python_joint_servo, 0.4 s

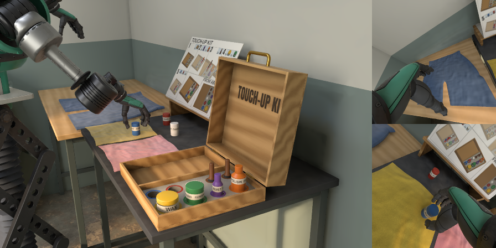R joints 28 36 -57 103 5 -77 76, 463 -146 47, 1 0 -100, 95 -32 1, 50, tips 15 14 124, 21 79 125, 4 79 125, -12 80 122, -28 82 109. L joints 67 71 -48 116 -112 82 -141, 479 287 383, 0 0 -100, -100 1 0, 96, tips 15 12 123, 21 -106 124, 4 -106 125, -13 -107 122, -28 -104 102. Torso joints 385. Base. Camera -451 -1261 509, 70 64 -31, 66 -75 -3
right.servo_j([0.482, 0.630, -0.995, 1.798, 0.087, -1.350, 1.328])
right.gripper.move(0.050)
right.move_thumb(0.015, 0.014, 0.124)
right.move_index(0.021, 0.079, 0.125)
right.move_middle(0.004, 0.079, 0.125)
right.move_ring(-0.012, 0.080, 0.122)
right.move_little(-0.028, 0.082, 0.109)
left.servo_j([1.177, 1.236, -0.839, 2.026, -1.961, 1.438, -2.455])
left.gripper.move(0.096)
left.move_thumb(0.015, 0.012, 0.123)
left.move_index(0.021, -0.106, 0.124)
left.move_middle(0.004, -0.106, 0.125)
left.move_ring(-0.013, -0.107, 0.122)
left.move_little(-0.028, -0.104, 0.102)
torso.move(0.385)
base.move(0.000, 0.000, 0.000)

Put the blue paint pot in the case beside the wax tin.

right.servo_j([0.482, 0.631, -0.994, 1.800, 0.087, -1.350, 1.328])
right.gripper.move(0.025)
right.move_thumb(0.015, 0.027, 0.124)
right.move_index(0.021, 0.066, 0.125)
right.move_middle(0.004, 0.066, 0.125)
right.move_ring(-0.012, 0.066, 0.122)
right.move_little(-0.028, 0.068, 0.109)
